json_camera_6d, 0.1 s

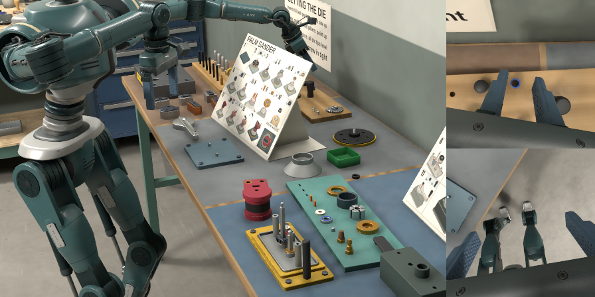R -151 -129 1792, 6 92 39, -41 38 -83, 110. L 311 -289 2503, 55 76 35, 4 39 -92, 32. Base. Camera 832, -6 -92 -39
{"right": {"position": [-0.151, -0.129, 1.792], "rotation": [0.910, 0.109, -0.399, -0.409, 0.379, -0.830], "gripper": 0.110}, "left": {"position": [0.311, -0.289, 2.503], "rotation": [0.833, -0.521, -0.188, 0.038, 0.393, -0.919], "gripper": 0.032}, "base": [0.000, 0.000, 0.000]}

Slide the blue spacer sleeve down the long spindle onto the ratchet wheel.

{"right": {"position": [-0.151, -0.129, 1.792], "rotation": [0.910, 0.109, -0.399, -0.410, 0.379, -0.830], "gripper": 0.110}, "left": {"position": [0.312, -0.260, 2.516], "rotation": [0.832, -0.521, -0.188, 0.038, 0.393, -0.919], "gripper": 0.032}, "base": [0.000, 0.000, 0.000]}
